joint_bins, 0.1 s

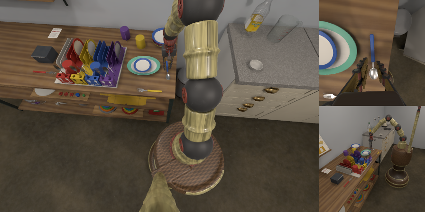R joints 18 33 7 101 1 39 6, 600 -178 59, 0 0 -100, -40 -92 0, 26. Torso joints 126. Base. Camera 31 164 834, 36 -18 -92, -44 -90 0

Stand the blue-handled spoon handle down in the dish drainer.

129 131 129 127 128 126 127 50 128 128 128 128
